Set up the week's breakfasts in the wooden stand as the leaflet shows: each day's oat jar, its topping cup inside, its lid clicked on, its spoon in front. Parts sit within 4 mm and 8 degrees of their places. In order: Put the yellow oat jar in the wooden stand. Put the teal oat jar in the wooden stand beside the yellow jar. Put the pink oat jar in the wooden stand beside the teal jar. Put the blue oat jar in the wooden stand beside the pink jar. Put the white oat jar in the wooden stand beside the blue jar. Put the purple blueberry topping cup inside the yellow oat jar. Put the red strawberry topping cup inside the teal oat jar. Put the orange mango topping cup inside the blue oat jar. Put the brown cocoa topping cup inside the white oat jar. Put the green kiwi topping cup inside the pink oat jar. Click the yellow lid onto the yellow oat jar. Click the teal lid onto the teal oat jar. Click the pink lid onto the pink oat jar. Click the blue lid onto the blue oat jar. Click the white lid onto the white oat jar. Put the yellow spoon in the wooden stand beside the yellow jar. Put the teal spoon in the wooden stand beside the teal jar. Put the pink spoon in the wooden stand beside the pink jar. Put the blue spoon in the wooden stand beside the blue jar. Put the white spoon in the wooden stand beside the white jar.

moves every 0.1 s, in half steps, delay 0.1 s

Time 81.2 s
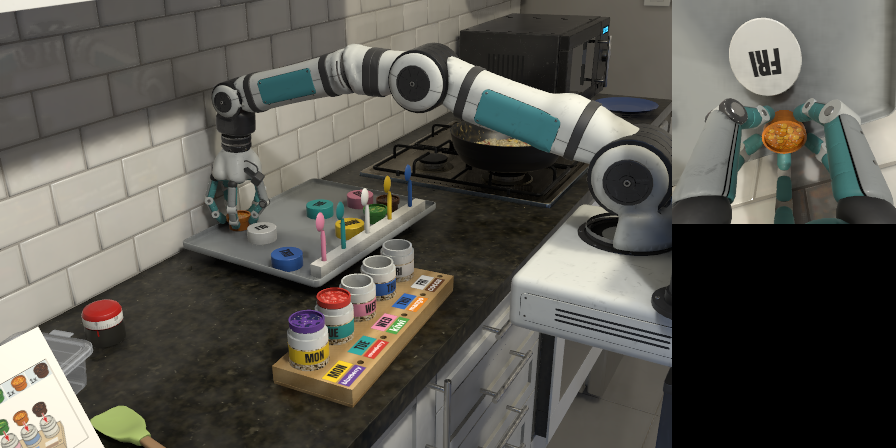C522 R445636605494600505408492539049t500469647i529490647m519527647r480527647l468490646e536556550

R504498500500498500500l505502500
Rt500504499i493502498m497495498r504494497l505502498
Rt500508497i487504495m493490496r508489495l510503495
Rt500511495i482505492m490486493r511485493l515505492
R503494501l515505493
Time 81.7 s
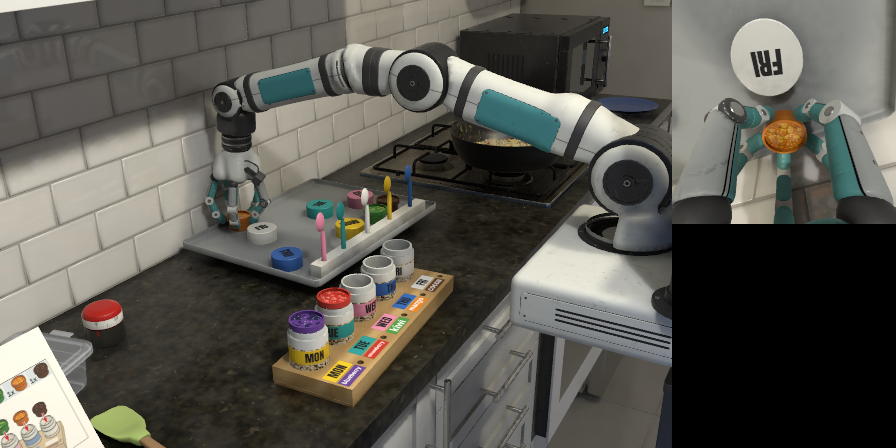C522 R445636605494600505408492538047t500469647i529491647m519526646r481526646l470490647e536556550

R506488499t500510496
R512472490
R523456476
R539444457
R554438443
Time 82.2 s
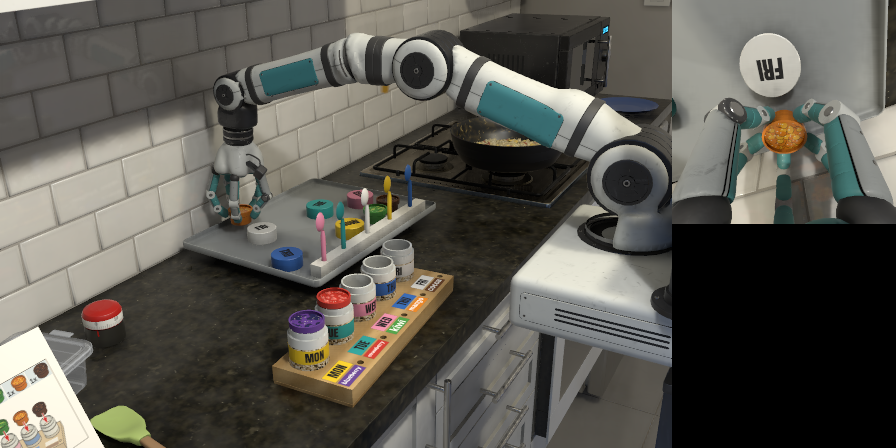C522 R448629601493600506408492538046t500470646i529491647m518525646r481525646l471491646e541543547

R565434431
R574436425
R576440422
R578444421
R579448420499502498500
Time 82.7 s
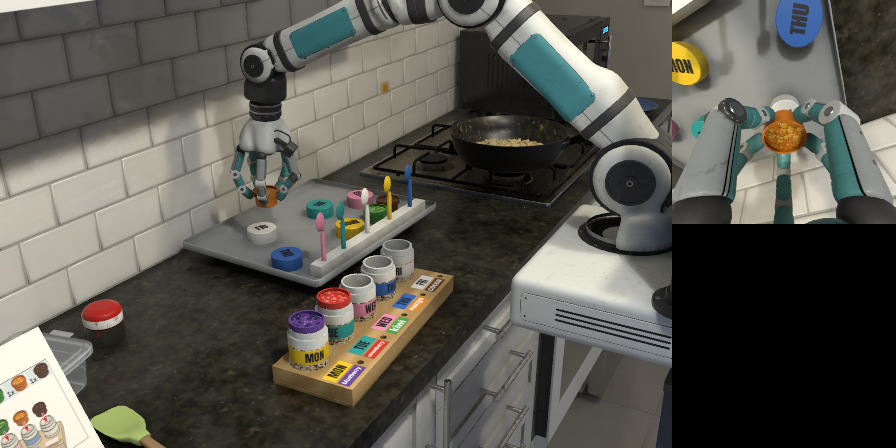C522 R465614583493600506408491538046t500470646i529491647m518525646r481525646l471491646e556519535

R580452417l514504494
R582460416499502498500
R582470413
R581484411499502498500
R580500410
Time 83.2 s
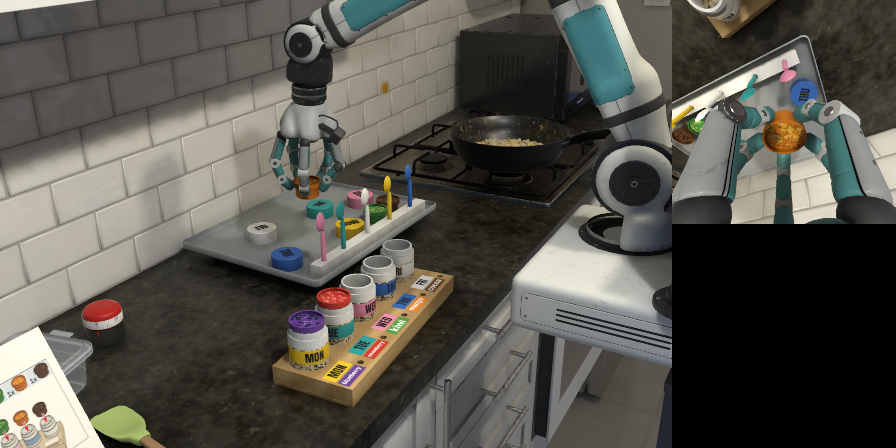C522 R486603560493600507409491539046t500470646i529491647m518525646r481525646l471490646e579502520

R577520409499502498500
R571538410497502499500
R566550416497502499500
R558554426
R545548444
